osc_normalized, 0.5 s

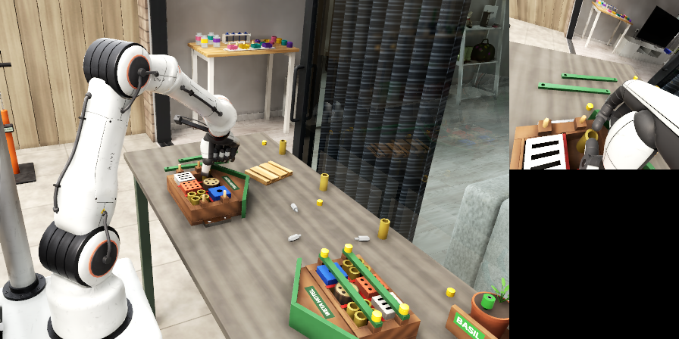R 499 443 60, -14 10 -99, 58 81 0, 8, tips 25 45 154, 26 84 157, 9 64 89, -14 61 80, -31 60 72. Base. Camera 16 -785 720, 42 79 -44, 89 -45 4

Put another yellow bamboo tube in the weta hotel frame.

[0.000, 0.002, -0.001, 0.000, 0.000, 0.000, 0.84, -0.007, -0.072, 0.026, -0.012, 0.054, 0.022, 0.000, 0.000, 0.000, 0.000, 0.000, 0.000, 0.000, 0.000, 0.000, 0.000, 0.000, 0.000]
